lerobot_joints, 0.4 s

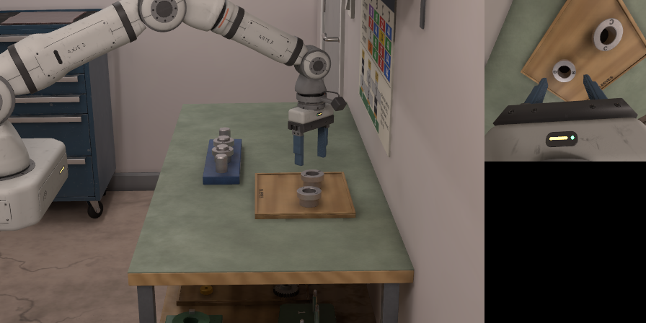R joints -17 61 58 0 61 61, 737 211 85, -1 0 -100, -69 -72 1, 72. Torso joints 589. Base. Camera 623 -1590 703, -2 94 -33, 100 2 -2
{"j1.pos": -17.3, "j2.pos": 61.5, "j3.pos": 57.8, "j4.pos": 0.0, "j5.pos": 61.1, "j6.pos": 61.2, "grip.pos": 65, "t1.pos": 588.7, "forward.pos": 0.0, "left.pos": 0.0, "turn_left.pos": 0.0}

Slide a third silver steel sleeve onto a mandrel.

{"j1.pos": -16.9, "j2.pos": 62.9, "j3.pos": 56.7, "j4.pos": -0.1, "j5.pos": 60.7, "j6.pos": 60.8, "grip.pos": 65, "t1.pos": 588.7, "forward.pos": 0.2, "left.pos": 0.0, "turn_left.pos": 0.0}
